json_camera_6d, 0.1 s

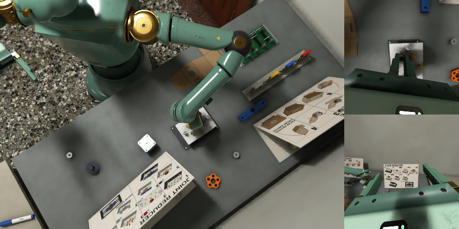R -417 -63 754, 66 75 -2, -70 61 -36, 110. L 113 9 1185, 36 9 93, 33 92 -22, 13. Base. Camera 1241, 0 -22 -98
{"right": {"position": [-0.417, -0.063, 0.754], "rotation": [0.259, -0.255, -0.932, -0.705, 0.610, -0.363], "gripper": 0.110}, "left": {"position": [0.113, 0.009, 1.185], "rotation": [0.873, -0.387, -0.298, 0.333, 0.918, -0.216], "gripper": 0.013}, "base": [0.000, 0.000, 0.000]}

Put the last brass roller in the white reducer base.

{"right": {"position": [-0.417, -0.063, 0.754], "rotation": [0.258, -0.256, -0.932, -0.705, 0.610, -0.363], "gripper": 0.110}, "left": {"position": [0.113, 0.010, 1.190], "rotation": [0.873, -0.387, -0.298, 0.333, 0.918, -0.216], "gripper": 0.000}, "base": [0.000, 0.000, 0.000]}
